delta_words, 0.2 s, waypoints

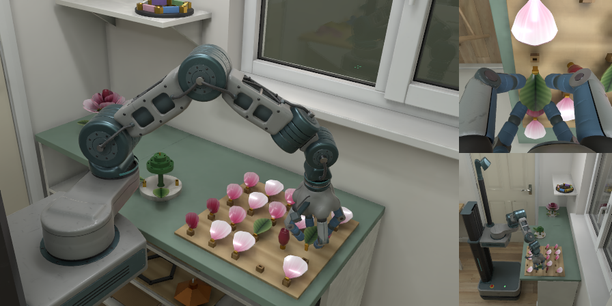R 239 683 891, 11 98 16, -16 -14 98, 45, tips 0 -32 157, 32 0 158, 0 31 157, -31 0 157. Base. Camera 771, 2 47 88, 100 -4 0

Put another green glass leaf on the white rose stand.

R left 11 up 34 away 10 cw 1 close 15t500506498i489500496m500491497r508500497 B500500500
